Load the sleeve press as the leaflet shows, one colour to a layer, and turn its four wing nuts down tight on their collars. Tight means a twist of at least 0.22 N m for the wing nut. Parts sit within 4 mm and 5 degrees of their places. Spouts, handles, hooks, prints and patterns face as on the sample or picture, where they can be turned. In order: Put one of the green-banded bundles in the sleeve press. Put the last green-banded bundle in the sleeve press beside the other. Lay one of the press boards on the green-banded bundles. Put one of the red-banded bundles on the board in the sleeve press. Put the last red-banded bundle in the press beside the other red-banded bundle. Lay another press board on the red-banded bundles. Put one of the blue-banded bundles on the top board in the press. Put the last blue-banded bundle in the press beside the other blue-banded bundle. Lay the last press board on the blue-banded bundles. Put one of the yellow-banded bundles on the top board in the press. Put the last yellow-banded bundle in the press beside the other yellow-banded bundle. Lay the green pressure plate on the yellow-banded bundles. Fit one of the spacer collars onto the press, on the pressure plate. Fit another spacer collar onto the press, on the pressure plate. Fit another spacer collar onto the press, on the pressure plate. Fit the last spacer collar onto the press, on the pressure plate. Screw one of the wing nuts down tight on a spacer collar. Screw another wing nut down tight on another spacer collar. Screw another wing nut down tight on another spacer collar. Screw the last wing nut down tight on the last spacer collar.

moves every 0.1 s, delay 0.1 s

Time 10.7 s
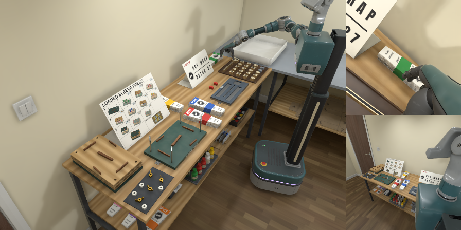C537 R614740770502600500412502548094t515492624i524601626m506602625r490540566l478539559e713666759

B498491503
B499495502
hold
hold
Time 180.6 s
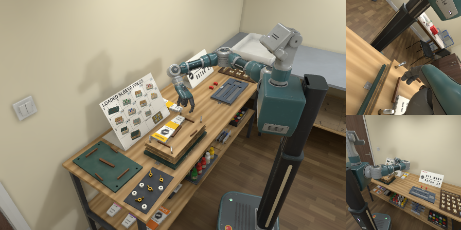C537 R519723567489598486572498431078t515500625i524593625m506594626r490540565l478540558e581665611

R508507554501518499500
R505508553500519499500l500499501
R501508551501520500500
R499507550501520500500
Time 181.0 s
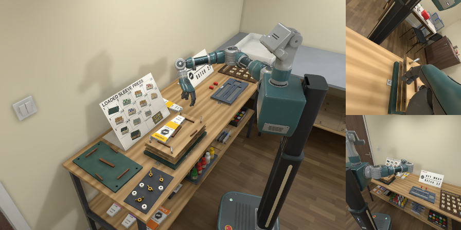C537 R521727590486598490552498414078t515500625i524593625m506594626r490540566l478539559e591666615

R497506548501520499500
R496506546501520499500
R494505543501520500500
R494505541501520500500
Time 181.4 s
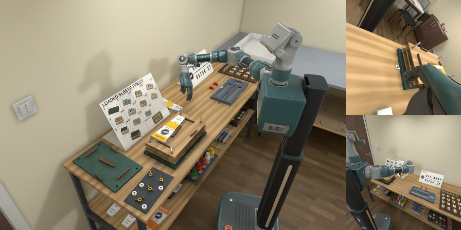C537 R520730610485599495525499403078t515500625i524593625m506594626r490540566l478539559e593667615

R492506539501520500500
R491506536501520500500
R489506531501519500500
R487505526501520500500
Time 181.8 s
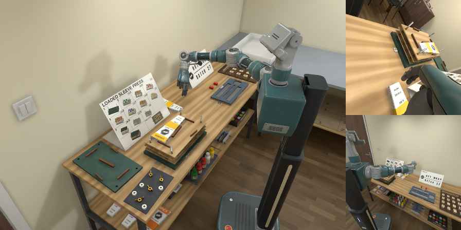C537 R516732626485599500497499400078t515500625i524593625m506594626r490540566l478539559e589669614

R483505518501520499500
R480504509501520499500
R473504493501520500500
R468505479501519500500
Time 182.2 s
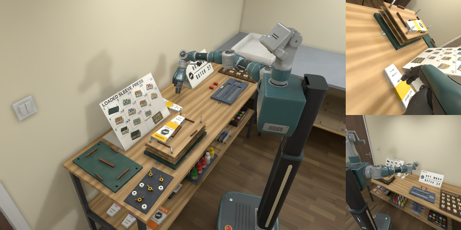C537 R508735633487599504469500405078t515500625i524593625m506594626r490540566l478539559e584670611

R467509470500517500500e493501496
R470515470500515500500
R481522479500510501500
R492528489
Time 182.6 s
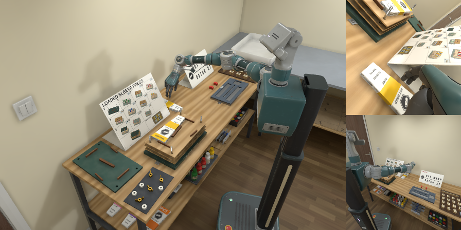C537 R495740623489599507448500415078t515500625i524593625m506594626r490540566l478539559e581672610

R499524497500501501500
R501518498
R501508498
R501502498501500500500
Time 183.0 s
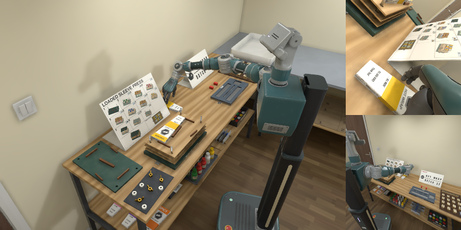C537 R494749622488599507446500416078t515500625i524593625m506594626r490540566l478539559e580676608

hold
hold
R497502496500501500500
R493505493500502500500t501504500i500498500m500498499
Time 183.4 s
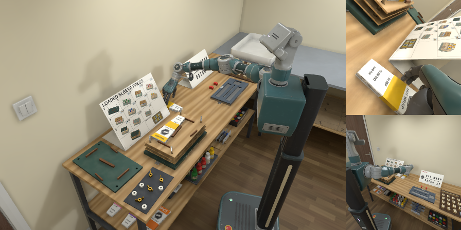C537 R494749622488599508446500416078t515500625i524593625m506594626r490540566l478539559e579676608

R493509492500502500500t501500500i500499500m500499500
R497511495500502500500t500499500i500501500
R500511497i500501500
R501508499
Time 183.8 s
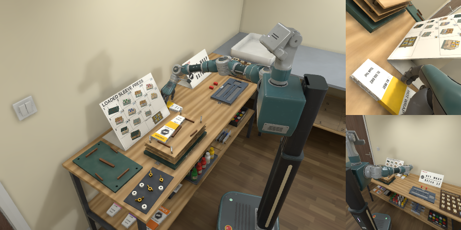C537 R491754620489599508444500417077t515501625i524593625m506593626r490540566l478539559e576679605

R501504499
hold
Rm500499499
hold
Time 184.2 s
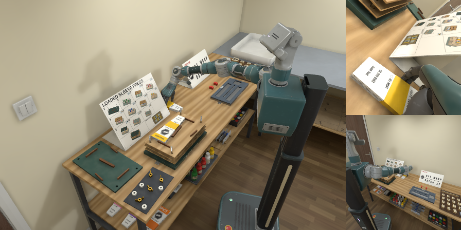C537 R491756620489599508444500417078t515500625i524593625m506593625r490540566l478539559e576680605

Rt500502500i500497500m500498500
R501499498t500508500i500492500m500493500
R501500498t500511500i500488500m500488500
Rt500511500i500488500m500501500
Rt500502500i500499500m500499500
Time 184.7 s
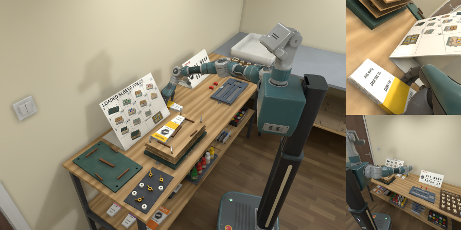C537 R491756620489599508444500417065t515506625i524584626m506588625r490540566l478539559e576680604

Rt501512500i499497500m500495499r500501498l501500498
Rt501521499i499492500m500489499r500500497
Rt502524498i499489500m500489499r500500497l501501497
R502498498t502524497i499487499m500487498r500500497
R502490498r500500497l501501498
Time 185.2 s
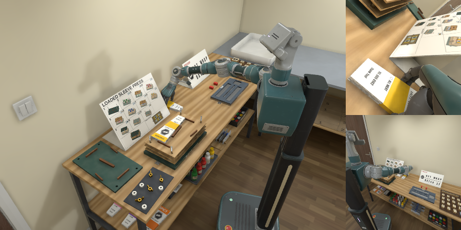C537 R491756620489599508444500417063t515508625i524585626m506587625r490540562l479540556e576680604

R502479499t501523497r500500497l500500498
R502464500m500488498r500500497l500500498
R506454501
R515450506r500501497l500501498
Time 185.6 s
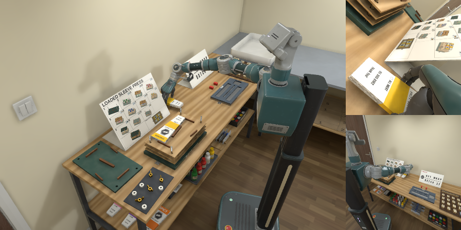C537 R492744620489599508444500417063t515508624i524584625m506586625r490540559l479540554e580673609

R526452511
R536460514500497500500
R542469511500493500500r500501499l500501498
R538477500500487500500
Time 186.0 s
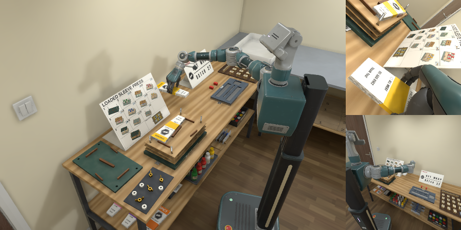C537 R505728626488599508447500415063t515508624i524584625m506586625r490541557l478541552e595665616

R530482489500483500500
R522486481500480500500r499501499
R518488479500480500500
R516489478499480499500
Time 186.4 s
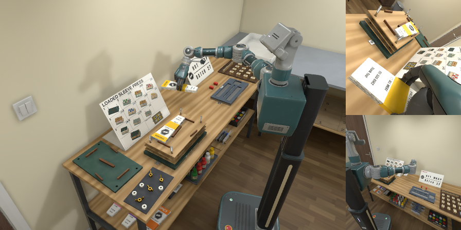C537 R515722620486599505471500404063t515508624i524584625m506586625r490542556l478542551e601663618

R515489478499480499500
R514490477500480500500
R513490477500480500500
R513491476500480500500
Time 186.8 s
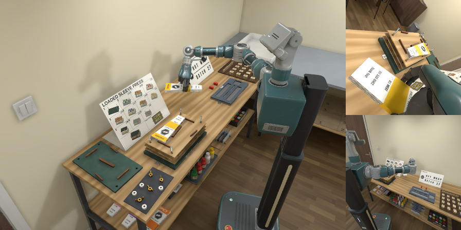C537 R520718611486599500499500400063t515508624i524584625m506586625r489542556l478542551e602662618

R512491476500480500500
R512491475500481500500
R511491475500481499500e493495499
R510492476500480499500
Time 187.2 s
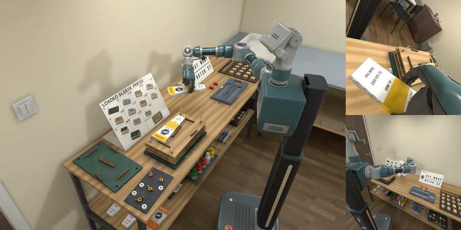C537 R525715602486599496526500403063t515508624i524584625m506586625r489542556l478542551e601661618

R509492476500480500500
R508493477499480500500
R508493477499480500500
R507494478500480500500
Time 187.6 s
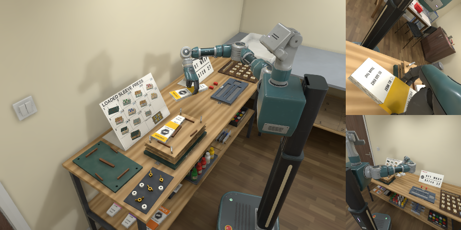C537 R528712593488599492552499415063t515508624i524584625m506586625r489542556l478542551e597660617

R506494479500481500500
R505495479500481500500
R504495479500480500500
R504495480500480500500
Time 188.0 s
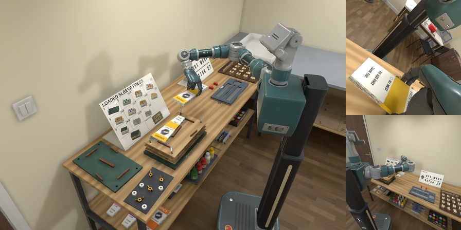C537 R530710584491599489574500433063t515508624i524584625m506586625r489542556l478542551e592660616

R503495480500481500500
R503496481500481500500
R502496481500480500500
R501497481500480500500e482494493
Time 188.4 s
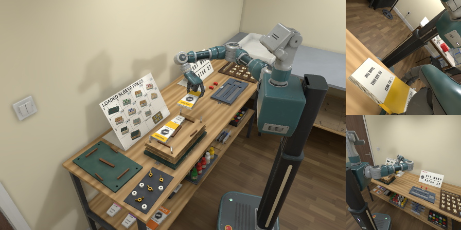C537 R532709577494599487590500456063t515508624i524584625m506586625r489542556l478542551e586659613

R500497481500480500500
R501497482500481500500
R501498483500481500500
R500497483500480500500
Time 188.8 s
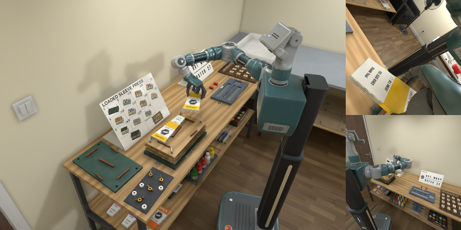C537 R532708570498599486598500482063t515508624i524584625m506586625r489542556l478542551e579657610

R499497483500480500500
R498498483500480500500
R498499483500481500500e481439480
R498498483500481500500e481433477
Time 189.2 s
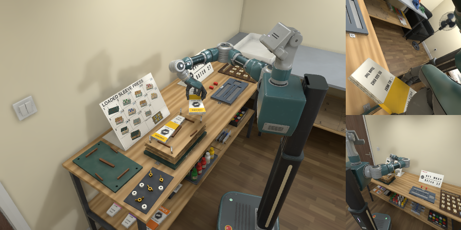C537 R531708563502599485599499510063t515508624i524584625m506586625r489542556l478542551e572652605

R498496485501480500500e484447478
R498497485501479500500e484474480
R498500485500480500500e485487483
R496500486500481500500
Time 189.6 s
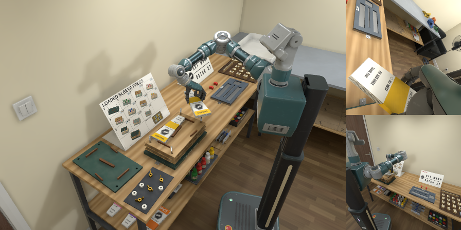C537 R530707557506599487592499538063t515508624i524584625m506586625r489542556l478542551e565636596

R496500485500481500500
R496500484500480500500e487490483
R497499484500480500500e489485482
R496499485500480500500
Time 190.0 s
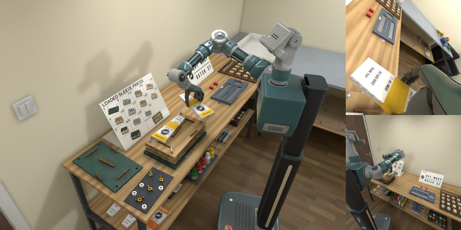C537 R528707552510599489578499562063t515508624i524584625m506586625r489542556l478542551e560632589

R496500486500481500500
R495500486500481500500
R495500486500480500500
R494501485500480500500e491488481
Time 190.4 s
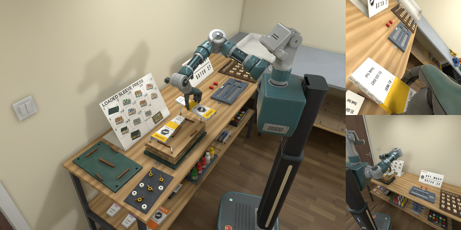C537 R526708546513599492558499581063t515508624i524584625m506586625r489542556l478542551e556631584

R494501485500480500500e492485480
R494500486500480500500e493489483
R495500486500481500500
R495501487500481501500
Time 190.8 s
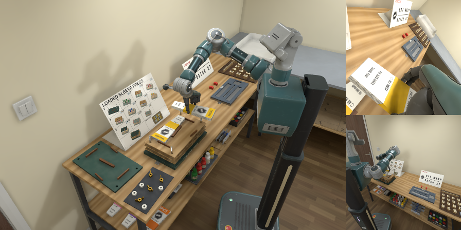C537 R523708541515599495533500594063t515508624i524584625m506586625r489542556l478542551e553627577

R495501486500480501500
R494500486500480500500
R494500485500480500500
R494501486500481500500
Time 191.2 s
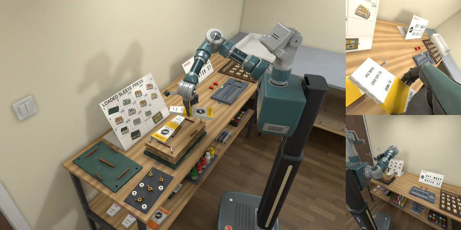C537 R521709536515599499506500600063t515508624i524584625m506586625r489542556l478542551e551626573

R495501486500481500500
R495501486500480500500t500524497i500489499m499488498r500501500
R495500486500480500500
R495500486500480500500
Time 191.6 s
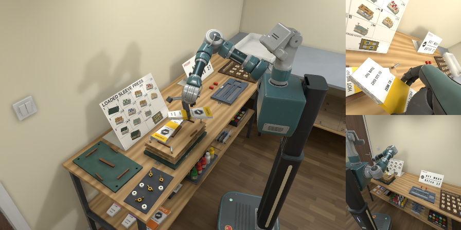C537 R518710531515599503478500597063t515508624i524584625m506586625r490543556l478542551e550626570

R495500486500481501500
R495501486500481501500
R495501486500480500500
R494501486500480500500
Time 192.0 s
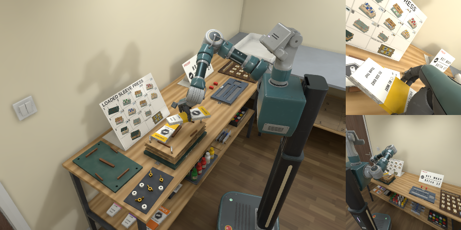C537 R516710526513599507452500587063t515508624i524584625m506586625r490543556l478542551e549625568

R494502486500480500500e499503500
R495505486500481500500e498505500
R496506487500482500500
R498504491500488500500
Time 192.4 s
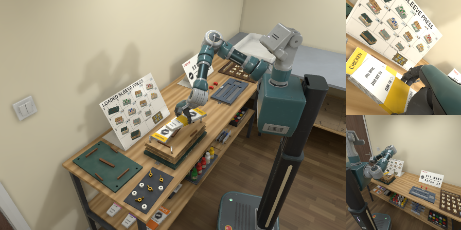C537 R513712521511599510430500571063t515508624i524584625m506587625r490543556l478542551e548626567

hold
hold
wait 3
R500500499
hold
